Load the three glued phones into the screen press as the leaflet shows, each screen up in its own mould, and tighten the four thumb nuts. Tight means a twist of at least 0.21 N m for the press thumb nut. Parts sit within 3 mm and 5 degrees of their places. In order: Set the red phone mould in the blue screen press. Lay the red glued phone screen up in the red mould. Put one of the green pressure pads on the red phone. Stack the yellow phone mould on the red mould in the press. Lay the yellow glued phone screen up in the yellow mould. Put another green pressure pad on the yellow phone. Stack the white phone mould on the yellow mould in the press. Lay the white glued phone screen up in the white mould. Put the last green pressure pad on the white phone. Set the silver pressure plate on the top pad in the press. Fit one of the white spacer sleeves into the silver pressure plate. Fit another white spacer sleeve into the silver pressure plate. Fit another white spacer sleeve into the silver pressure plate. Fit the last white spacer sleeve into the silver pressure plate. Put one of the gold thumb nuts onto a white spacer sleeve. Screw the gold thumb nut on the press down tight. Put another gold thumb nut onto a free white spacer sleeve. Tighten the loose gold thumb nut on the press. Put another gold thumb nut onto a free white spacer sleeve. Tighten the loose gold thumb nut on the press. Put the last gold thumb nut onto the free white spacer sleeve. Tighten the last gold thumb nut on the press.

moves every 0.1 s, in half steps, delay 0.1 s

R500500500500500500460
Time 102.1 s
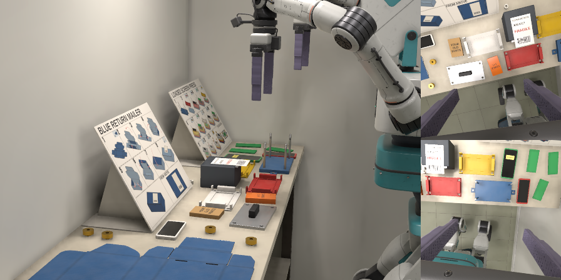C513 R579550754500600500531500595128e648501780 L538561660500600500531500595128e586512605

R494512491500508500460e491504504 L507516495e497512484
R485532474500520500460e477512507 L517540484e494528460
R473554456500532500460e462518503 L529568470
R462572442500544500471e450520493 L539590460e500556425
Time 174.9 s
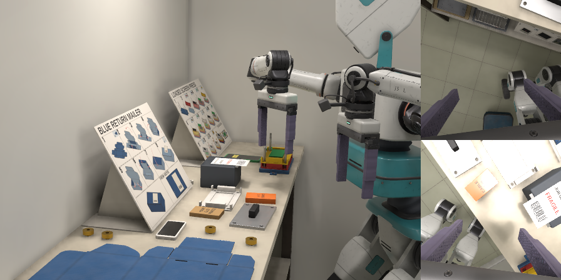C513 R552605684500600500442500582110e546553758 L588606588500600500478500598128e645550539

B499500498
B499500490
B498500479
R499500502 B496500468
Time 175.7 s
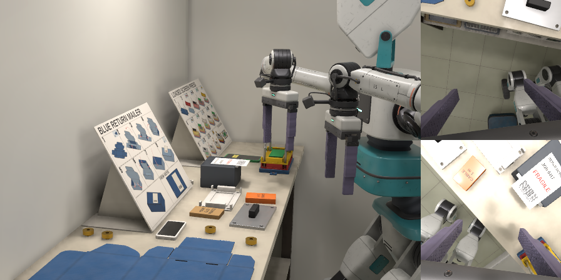C513 R556605697500600500454500589110e560553771 L579606596500600500492500600128e629549541

R501500502 B492501428
B492501424
B492500422
B491500421
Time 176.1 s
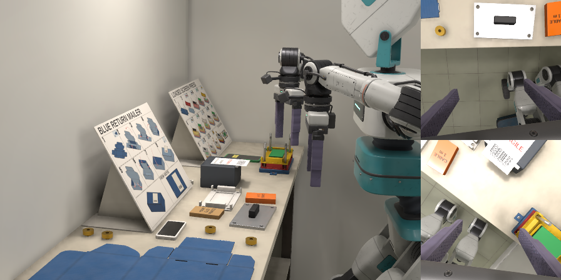C513 R566605716500600500474500597110e585553787 L567606612500600500513500599128e603549547

B491501422
B492501425
L500500500 B493501429
B493500434
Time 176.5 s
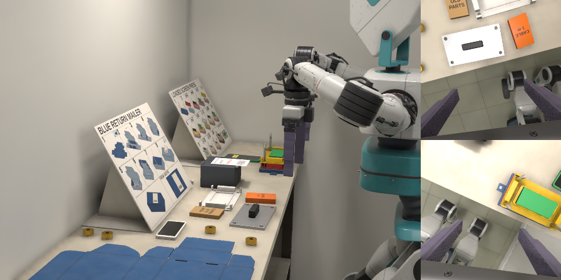C513 R581605733500600500497500600110e616553798 L557606632500600500536500593128e577549561

B493500441
B494500450
B496500459
R498500499 B497500469
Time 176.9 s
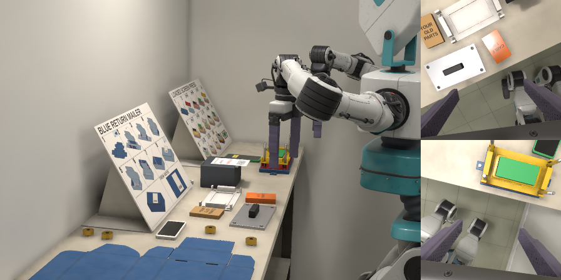C513 R595605744500600500515500599110e642553801 L554605649500600500552500585128e560549575

B498500480
L499500497 B499500491
R498500499 B500500490
R498500499 L501500498 B500500477
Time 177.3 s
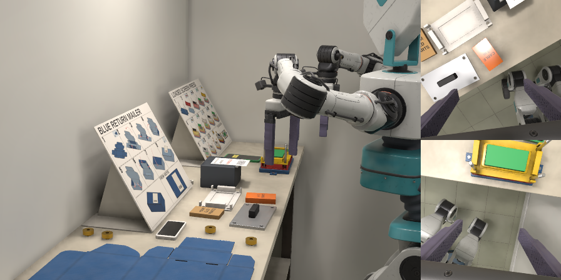C513 R601605747500600500522500598110e651553801 L553606655500600500558500582128e555549581

L502500501 B500500459
L501500503 B500500446
R502500501 B500500443
B500500448
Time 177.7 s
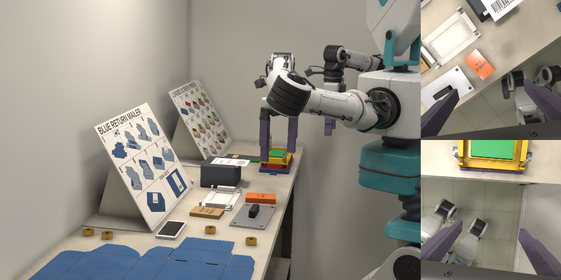C513 R609605753500600500532500595110e665553801 L552606666500600500566500575128e545549592

B500500461
B500500480
R498500500
L499500498
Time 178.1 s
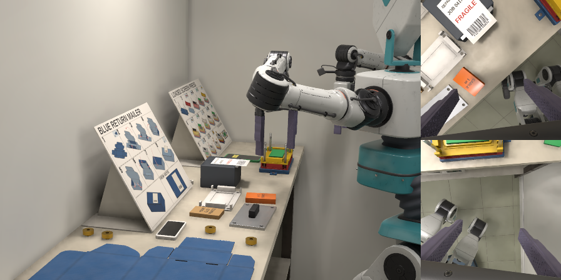C513 R618605758500600500543500590110e680553799 L551606679500600500575500567128e536549606

hold
hold
hold
E511500
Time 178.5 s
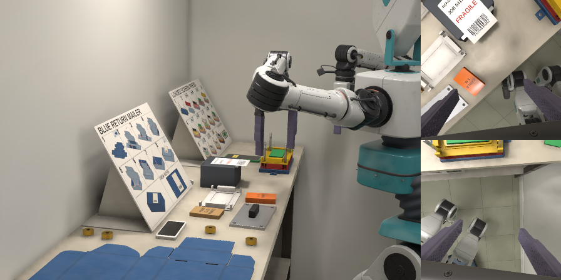C513 R618605758500600500543500590110e679553799 L551606678500600500575500567128e537550606

E535500
E568500
E600500
E624500
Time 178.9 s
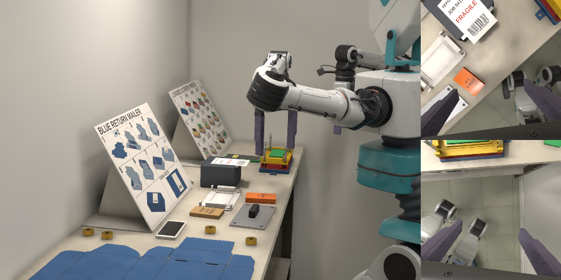C513 R618605758500600500543500590110e679553799 L551606678500600500575500567128e537550606

E636500
E634500
E619500
E591500
